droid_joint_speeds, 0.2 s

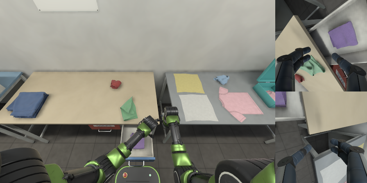R joints -1 -2 95 0 -103 1, 505 -214 882, 51 0 -86, 86 0 51, 50, tips 0 -34 146, 12 33 147, -12 33 147. L joints -45 7 83 -9 -111 12, 426 -38 869, 42 -1 -91, -74 58 -35, 55, tips 0 37 146, 12 -36 147, -12 -36 147. Torso joints 762. Base. Head 0 52. Camera 108 0 1762, 62 0 -78, 0 -100 0

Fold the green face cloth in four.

[-0.01, 0.02, -0.02, 0.00, 0.00, 0.01, 0.60, 0.000, 0.000, 0.000, 0.000, 0.000, 0.000, 0.000, 0.000, 0.000, 0.02, 0.01, -0.01, 0.00, 0.00, -0.02, 0.56, 0.000, 0.000, 0.000, 0.000, 0.000, 0.000, 0.000, 0.000, 0.000, 0.000, 0.016, 0.011, 0.00, 0.00, 0.00]
